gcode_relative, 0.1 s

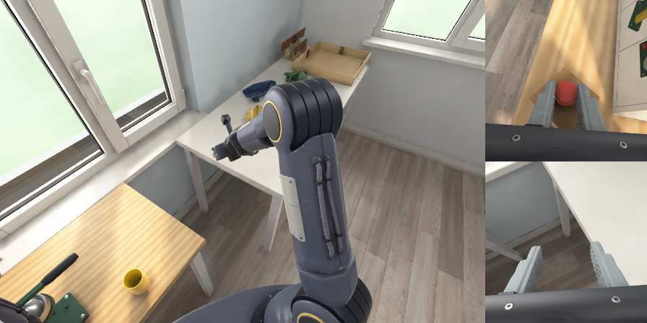R 624 -169 212, 65 13 -75, 21 -98 0, 53. L 127 500 69, -51 55 -66, 73 68 0, 23. Base. Camera 47 -27 802, 63 -24 -74, -36 -93 0

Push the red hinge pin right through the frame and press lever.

T2 G91 G1 X0.0 Y0.0 Z0.0 A0.0 B0.0 C0.0 S0.0
